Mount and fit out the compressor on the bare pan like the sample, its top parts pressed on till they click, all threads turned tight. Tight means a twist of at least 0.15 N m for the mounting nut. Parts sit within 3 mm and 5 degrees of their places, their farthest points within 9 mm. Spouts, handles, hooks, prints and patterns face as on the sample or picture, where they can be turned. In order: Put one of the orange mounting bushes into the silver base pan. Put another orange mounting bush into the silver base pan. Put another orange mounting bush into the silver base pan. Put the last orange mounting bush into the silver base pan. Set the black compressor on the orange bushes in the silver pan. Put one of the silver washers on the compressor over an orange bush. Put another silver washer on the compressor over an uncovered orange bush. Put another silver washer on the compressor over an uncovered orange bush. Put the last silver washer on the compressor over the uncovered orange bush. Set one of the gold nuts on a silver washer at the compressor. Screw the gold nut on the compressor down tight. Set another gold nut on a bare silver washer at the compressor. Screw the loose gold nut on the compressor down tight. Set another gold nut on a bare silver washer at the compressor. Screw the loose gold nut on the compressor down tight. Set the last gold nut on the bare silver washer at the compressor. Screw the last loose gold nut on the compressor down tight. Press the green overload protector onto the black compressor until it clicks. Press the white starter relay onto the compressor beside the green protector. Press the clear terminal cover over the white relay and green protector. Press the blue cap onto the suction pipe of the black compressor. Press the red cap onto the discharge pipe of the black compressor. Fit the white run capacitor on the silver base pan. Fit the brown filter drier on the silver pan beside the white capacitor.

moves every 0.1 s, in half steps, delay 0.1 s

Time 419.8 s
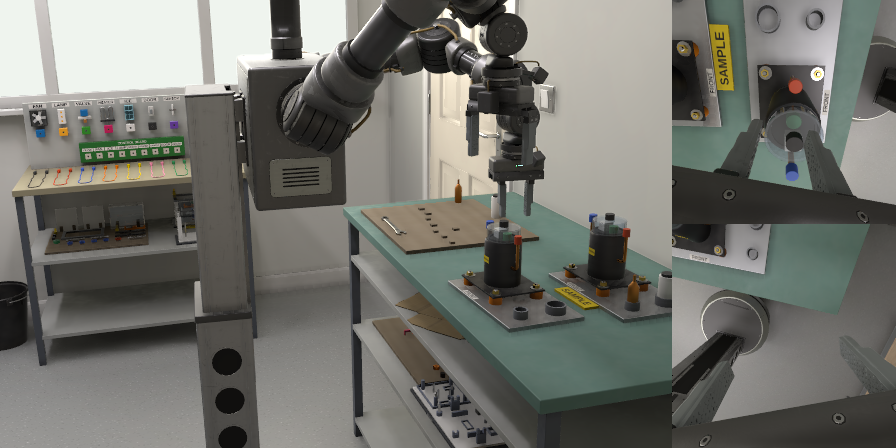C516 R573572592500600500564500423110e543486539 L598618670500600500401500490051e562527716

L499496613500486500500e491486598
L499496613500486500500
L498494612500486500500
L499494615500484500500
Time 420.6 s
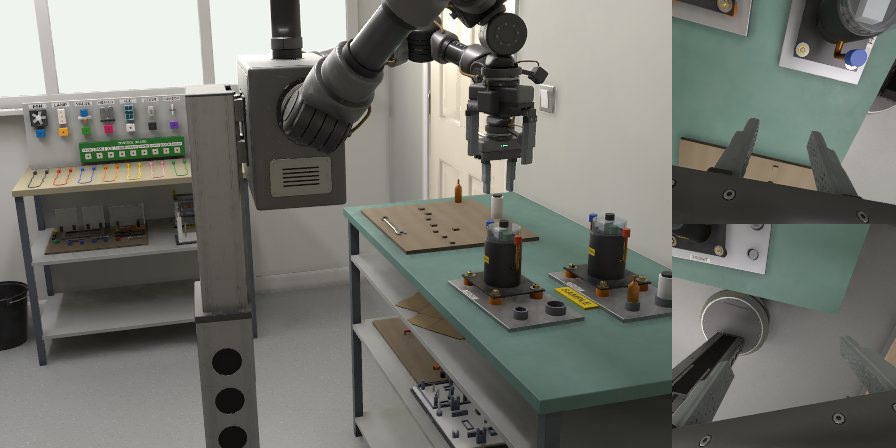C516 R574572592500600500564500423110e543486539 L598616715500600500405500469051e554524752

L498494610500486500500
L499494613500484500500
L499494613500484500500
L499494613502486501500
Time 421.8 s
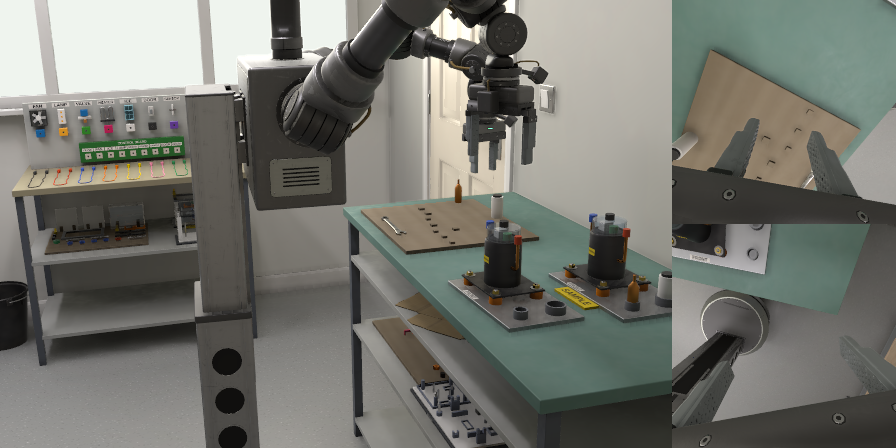C516 R573572592500600500564500423110e543486539 L598614759500600500413500451051e541524773

L500500500
B500500499
B500500494
B501500487
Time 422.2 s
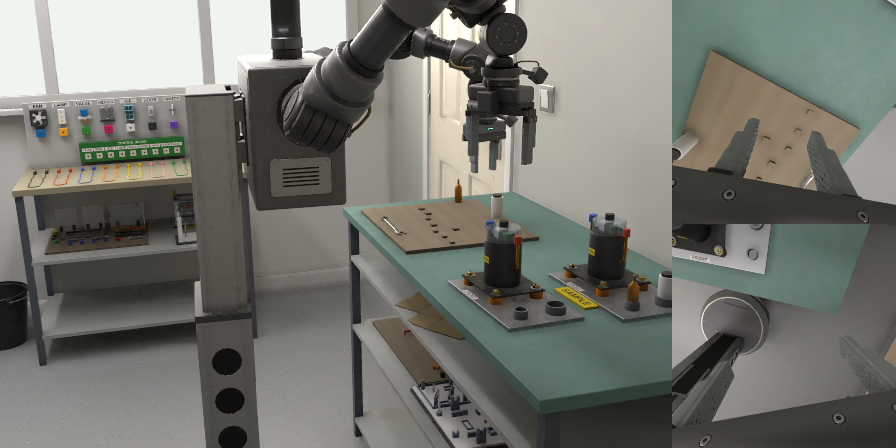C516 R573572592500600500564500423110e542486538 L598614758500600500412500452051e542524773

B501500480
B501500474
L502500496 B501500467
R499500497 B502500461
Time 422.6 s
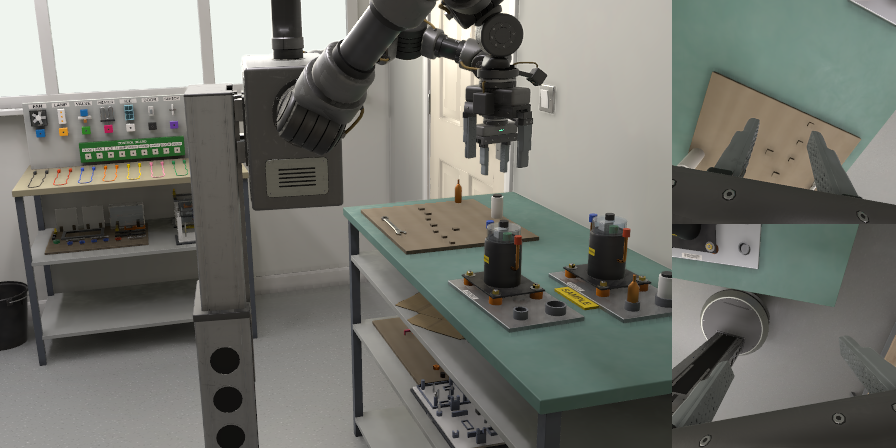C516 R569572584500600500558500419110e534486533 L606614748500600500409500458051e551525767

B502500455
R499500497 L501498498 B502500449
B502500444
B502500439
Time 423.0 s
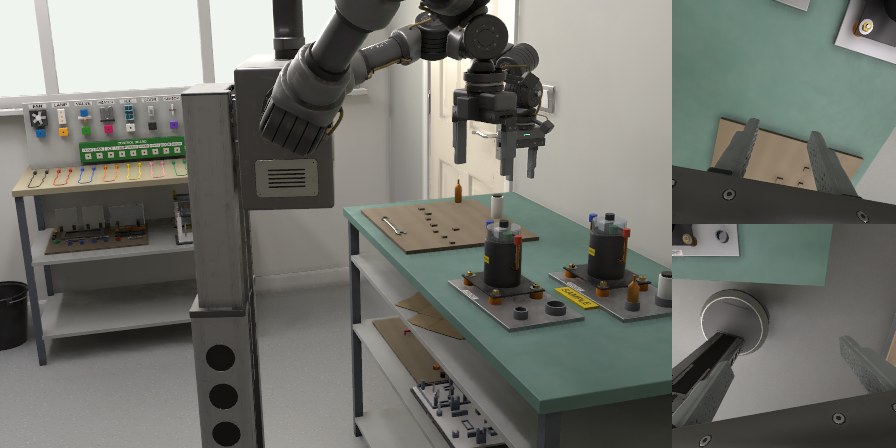C516 R560572570500600500546500411110e518486524 L620614727500600500404500472051e568524753

L499500497 B503500434
B503500430
R498500499 B503500425
B503500422
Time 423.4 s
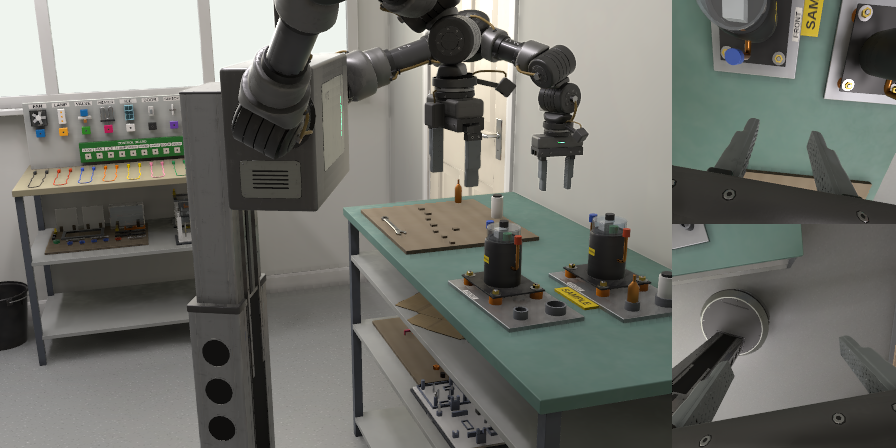C516 R543572552500600500527500404110e492486516 L634614693500600500400500492051e588525730

B504500420
L498498499 B504500417
B503500415
B503500413
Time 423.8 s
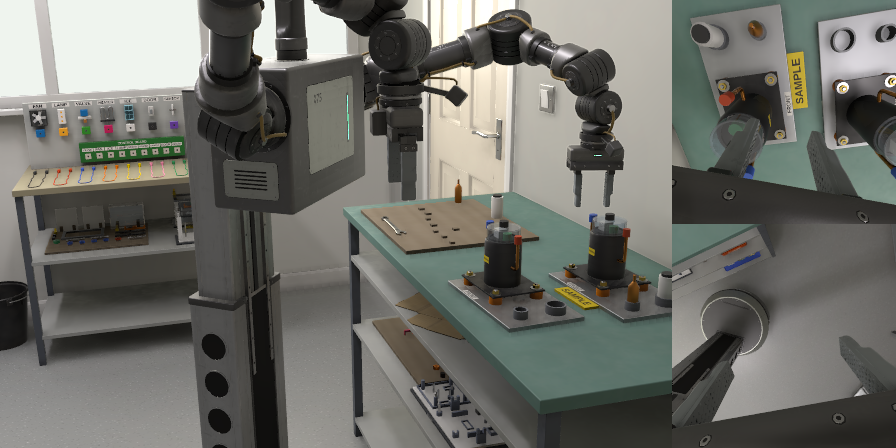C516 R519572536500600500503500400110e461487513 L641614652500600500401500515051e605525699

B504500411
L498498499 B504500412
B504500411
B504500412
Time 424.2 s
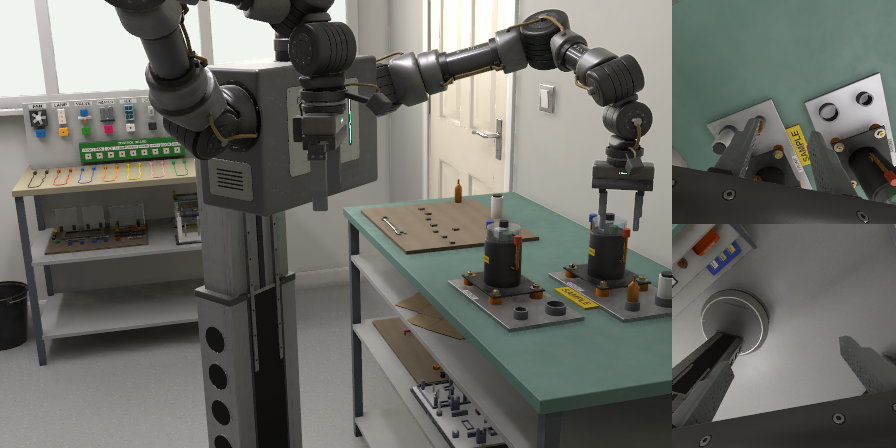C516 R490572526500600500478500403110e428487519 L637614607500600500408500540051e615525661

B504500413
B503500413
B503500416
B503500419
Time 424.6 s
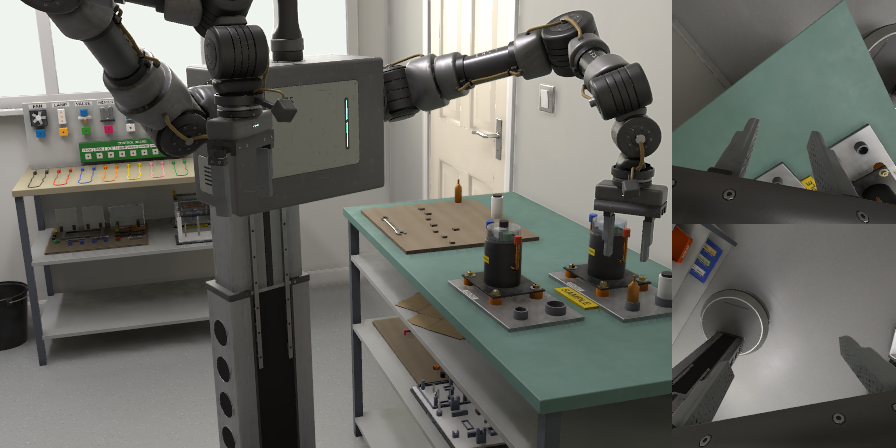C516 R460572524500600500454500411110e398487532 L623614565500600500421500562051e614525623

B504500422
B504500426
B503500430
B503500434
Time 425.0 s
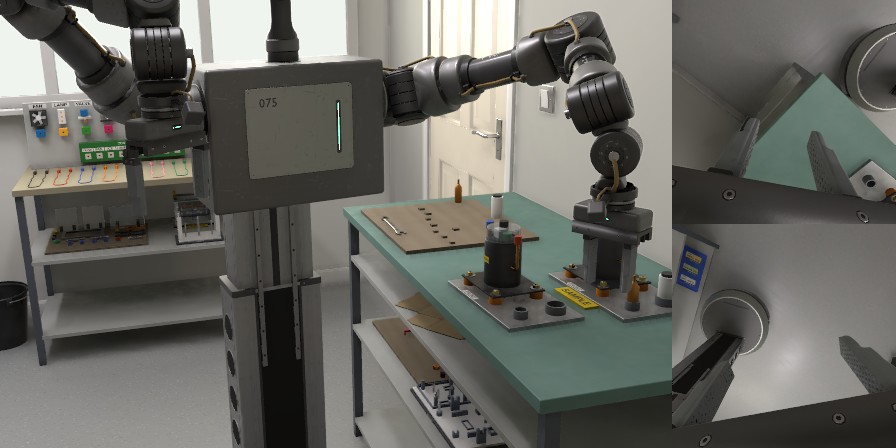C516 R434572528500600500436500423110e376487549 L602614533500600500436500577051e607525591

B503500438
L501498503 B502500445
B502500449
B502500455
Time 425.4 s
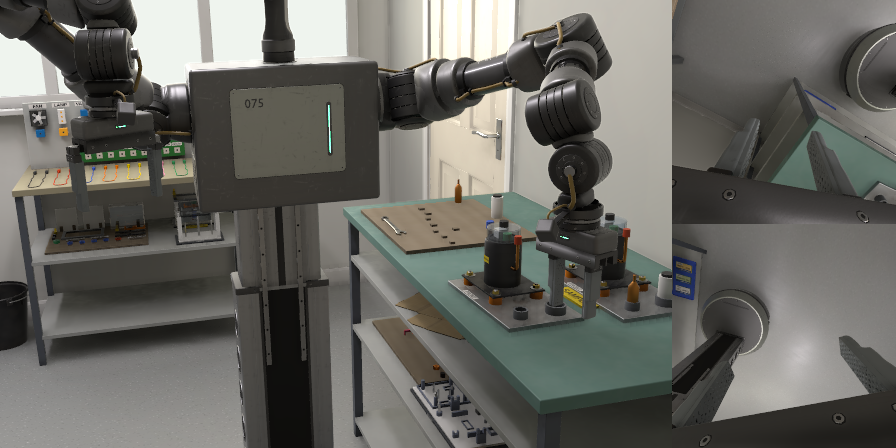C516 R415572535500600500424500435110e361487565 L582614512500600500450500587051e596525569

B502500462
R503500499 L502500501 B501500468
B501500474
L503500503 B501500481
